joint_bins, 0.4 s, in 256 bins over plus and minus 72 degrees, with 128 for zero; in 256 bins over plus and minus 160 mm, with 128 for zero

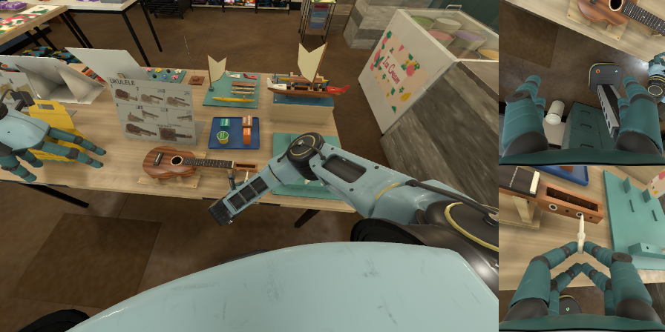R joints 63 3 -123 86 -149 99 27, 417 -84 842, 58 -50 -65, -31 -87 38, 3, tips 19 -11 131, 19 8 131, -19 5 130, -19 -7 130. L joints 106 73 -90 110 -80 103 -52, 423 332 1182, 0 0 -100, 0 -100 0, 112, tips 19 66 131, 19 -66 131, -19 -66 131, -19 66 131. Torso joints 812. Base. Head -15 58. Camera 120 -15 1497, 51 -14 -85, -26 -97 0

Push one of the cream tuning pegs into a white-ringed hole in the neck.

127 128 128 126 128 127 128 0 128 128 128 128 128 128 128 128 128 128 128 128 128 128 128 128 128 128 128 255 128 128 128 128 128 128 128 128 128 128 128 128 128 128 128 128 128 128
